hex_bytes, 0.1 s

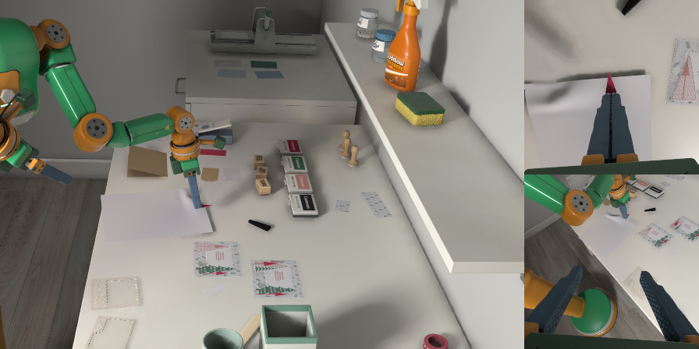R -347 636 1155, 30 66 69, 78 25 -57, 80. L -101 912 1509, 18 98 5, 25 1 -97, 0. Camera 963, 3 48 88, 100 -6 0

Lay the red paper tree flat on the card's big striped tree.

8008008008008008000007CC8FB7F77E5806848FFF
